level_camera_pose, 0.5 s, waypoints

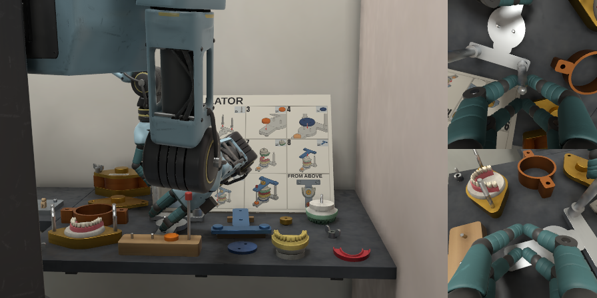R -136 359 1110, -69 66 28, 37 0 93, 0, tips 19 -5 131, 19 8 131, -19 6 129, -19 -7 129. L -163 305 1243, 0 100 -1, -99 0 -17, 8, tips 19 12 130, 19 -12 131, -19 -6 130, -19 5 130. Base. Camera 398, 0 19 98, 100 1 0
R466590528431566528537500593000t500500500i500500500m500500500r500500500 L459576561500600499401500483008t500500500i500500500m500500500r500500500 B500500500

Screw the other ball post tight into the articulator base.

R466591527431566528537501593000t500501499i500497498m500499499r500501500 L460576561500600500400500502000t500499500i500499500m500499500r500499500
